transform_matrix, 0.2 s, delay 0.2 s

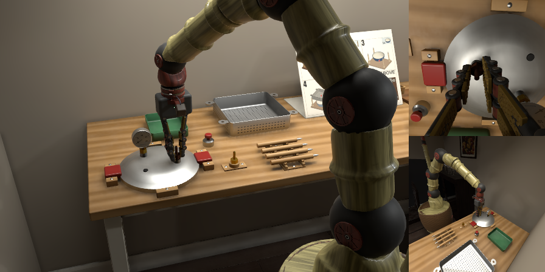R 545 -268 74, 0 0 -100, 74 67 0, 19. Base. Camera 87 630 664, 34 -81 -48, -93 -37 -2
matrix: -0.668 0.744 0.002 0.545 0.744 0.668 0.003 -0.268 0.001 0.003 -1.000 0.074; gripper: 0.019
base: 0.000 0.000 0.000

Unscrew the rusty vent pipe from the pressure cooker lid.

matrix: -0.999 -0.046 0.003 0.545 -0.046 0.999 0.002 -0.268 -0.004 0.001 -1.000 0.074; gripper: 0.009
